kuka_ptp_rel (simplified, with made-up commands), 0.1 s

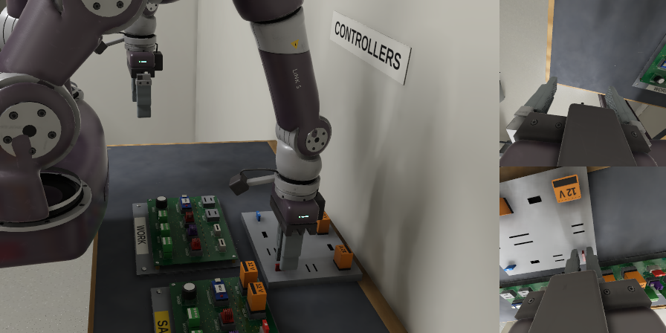R joints -11 32 33 94 0 22 16, 423 -115 39, -1 0 -100, -8 -100 0, 16. L joints 42 1 30 127 -1 22 -41, 246 357 146, 0 0 -100, 0 -100 0, 94. Torso joints 712. Base. Camera 126 -764 540, 29 85 -43, 95 -29 7

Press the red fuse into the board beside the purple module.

R: PTP_REL {A1 -0.01, A2 0.46, A3 0.16, A4 -0.28, A5 0.00, A6 -0.34, A7 0.00}
